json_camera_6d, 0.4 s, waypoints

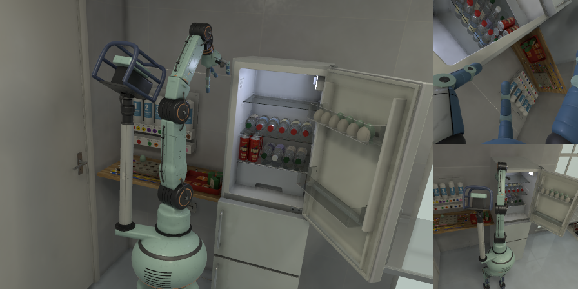R 1 -328 1534, 27 56 78, -95 29 12, 101, tips 0 -54 146, 97 56 127, -7 4 146. Base. Camera 925, 7 -95 -31
{"arm": {"position": [0.001, -0.328, 1.534], "rotation": [0.157, 0.777, -0.610, -0.949, 0.289, 0.123], "gripper": 0.101, "thumb": [0.000, -0.054, 0.146], "index": [0.097, 0.056, 0.127], "middle": [-0.007, 0.004, 0.146]}, "base": [0.000, 0.000, 0.000]}

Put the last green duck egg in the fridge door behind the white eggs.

{"arm": {"position": [0.000, -0.329, 1.534], "rotation": [0.158, 0.776, -0.611, -0.949, 0.290, 0.123], "gripper": 0.101, "thumb": [0.000, -0.054, 0.146], "index": [0.098, 0.056, 0.126], "middle": [-0.007, 0.004, 0.146]}, "base": [0.061, 0.066, 0.060]}
